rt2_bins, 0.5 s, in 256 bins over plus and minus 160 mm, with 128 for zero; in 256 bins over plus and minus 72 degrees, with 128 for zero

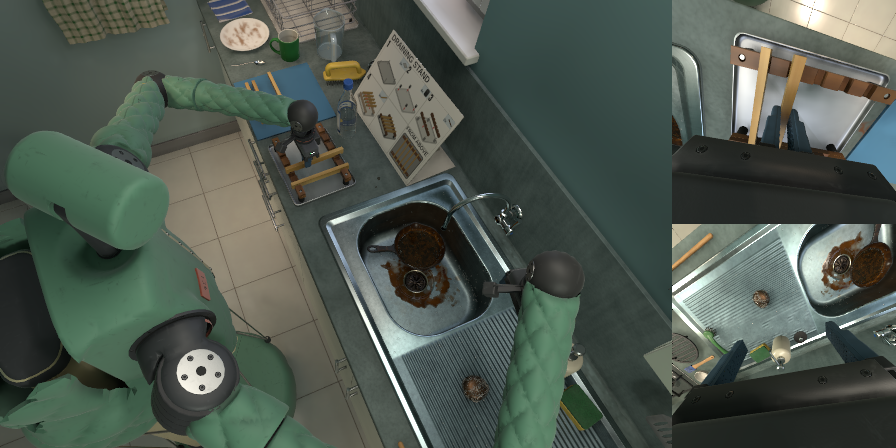R 683 -411 1220, 0 0 -100, 36 93 0, 110. L 584 327 963, 0 0 -100, 9 100 0, 11. Base. Camera 215 -485 2140, 25 42 -87, 86 -50 0

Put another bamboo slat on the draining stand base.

0 128 128 128 128 128 128 0 128 127 128 128 128 127 255 128 128 128
